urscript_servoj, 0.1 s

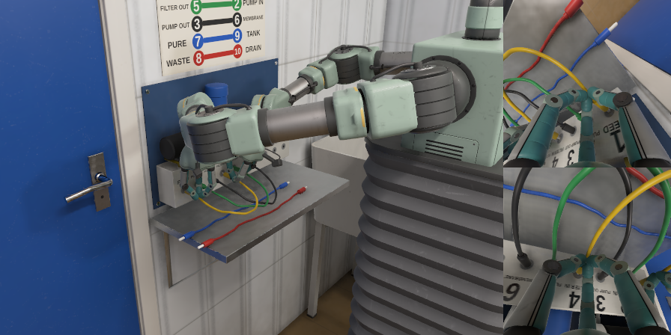R joints 86 -3 -109 75 86 -77 35, 589 97 92, 43 4 -90, 21 97 14, 0, tips 0 -10 147, 5 4 146, -5 4 145. L joints 75 38 -84 80 105 -94 -34, 591 242 90, 10 -6 -99, 24 97 -3, 0, tips 0 9 147, 3 -6 144, -7 -5 146. Torso joints 457. Base. Camera -230 987 628, 60 -70 -39, -76 -65 -1
servoj([1.5042, -0.0609, -1.9054, 1.3032, 1.4923, -1.3449, 0.6060]) # right
rq_move(255) # right
set_thumb([0.000, -0.010, 0.147]) # right
set_index([0.005, 0.004, 0.146]) # right
set_middle([-0.005, 0.004, 0.145]) # right
servoj([1.3118, 0.6586, -1.4611, 1.3922, 1.8393, -1.6345, -0.5920]) # left
rq_move(254) # left
set_thumb([0.000, 0.009, 0.147]) # left
set_index([0.003, -0.006, 0.144]) # left
set_middle([-0.007, -0.005, 0.146]) # left
set_torso([0.457])
set_base([0.000, 0.000, 0.0000])

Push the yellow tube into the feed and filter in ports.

servoj([1.4969, -0.0551, -1.9696, 1.4148, 1.2572, -1.3645, 0.8246]) # right
rq_move(225) # right
set_thumb([0.000, 0.011, 0.135]) # right
set_index([-0.017, -0.010, 0.128]) # right
set_middle([0.015, -0.008, 0.129]) # right
servoj([1.2378, 0.7585, -1.4341, 1.6394, 1.5016, -1.4567, -0.4789]) # left
rq_move(232) # left
set_thumb([0.000, -0.010, 0.135]) # left
set_index([-0.014, 0.008, 0.130]) # left
set_middle([0.015, 0.008, 0.129]) # left
set_base([0.000, 0.000, -0.0003])
